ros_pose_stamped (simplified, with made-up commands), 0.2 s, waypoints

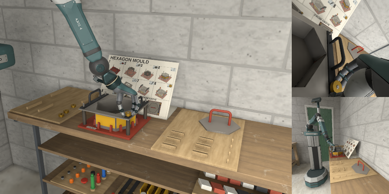R 498 412 118, 12 -9 -99, 59 81 0, 23, tips 15 25 124, 21 64 125, 4 62 125. Base. Camera 987 -432 553, -41 84 -35, 90 44 3
pose: {position: {x: 0.4979, y: 0.4123, z: 0.1177}, orientation: {x: 0.310, y: 0.948, z: -0.023, w: 0.071}}
gripper: {position: 0.0233}
thumb: {thumb_x: 0.0152, thumb_y: 0.0247, thumb_z: 0.1245}
index: {index_x: 0.0214, index_y: 0.0643, index_z: 0.1253}
middle: {middle_x: 0.0037, middle_y: 0.0617, middle_z: 0.1254}
base: {forward: 0.0000, left: 0.0000, turn_left: 0.000}

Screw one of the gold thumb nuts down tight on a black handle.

pose: {position: {x: 0.4977, y: 0.4118, z: 0.1172}, orientation: {x: 0.310, y: 0.948, z: -0.024, w: 0.072}}
gripper: {position: 0.0031}
thumb: {thumb_x: 0.0167, thumb_y: 0.0436, thumb_z: 0.1190}
index: {index_x: 0.0204, index_y: 0.0532, index_z: 0.1217}
middle: {middle_x: 0.0047, middle_y: 0.0563, middle_z: 0.1226}
